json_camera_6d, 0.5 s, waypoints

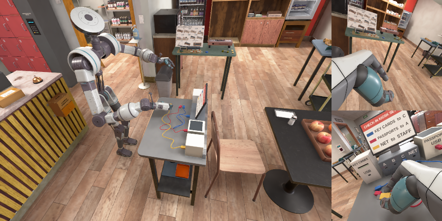R 37 -48 1510, 47 -7 88, 85 30 -43, 5, tips 23 40 153, 24 74 155, 9 54 80. L 77 -493 1845, 74 62 24, -31 63 -71, 17, tips 21 -32 153, 23 -84 155, 9 -54 92. Base. Camera 1023, -6 -76 -65
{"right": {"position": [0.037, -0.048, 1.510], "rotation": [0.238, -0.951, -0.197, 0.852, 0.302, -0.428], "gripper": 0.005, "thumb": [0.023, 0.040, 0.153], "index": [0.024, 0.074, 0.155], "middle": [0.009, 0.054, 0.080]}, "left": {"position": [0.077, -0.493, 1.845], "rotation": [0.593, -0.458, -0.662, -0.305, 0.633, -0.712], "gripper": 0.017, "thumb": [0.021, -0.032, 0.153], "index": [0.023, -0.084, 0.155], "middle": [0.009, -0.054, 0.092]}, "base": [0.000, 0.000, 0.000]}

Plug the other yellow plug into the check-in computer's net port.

{"right": {"position": [0.060, -0.026, 1.468], "rotation": [0.394, -0.862, -0.320, 0.592, 0.504, -0.629], "gripper": 0.000, "thumb": [0.025, 0.052, 0.150], "index": [0.026, 0.062, 0.151], "middle": [0.009, 0.055, 0.079]}, "left": {"position": [0.077, -0.493, 1.845], "rotation": [0.594, -0.458, -0.662, -0.305, 0.633, -0.711], "gripper": 0.016, "thumb": [0.022, -0.032, 0.153], "index": [0.023, -0.084, 0.155], "middle": [0.009, -0.054, 0.092]}, "base": [0.000, 0.000, 0.000]}
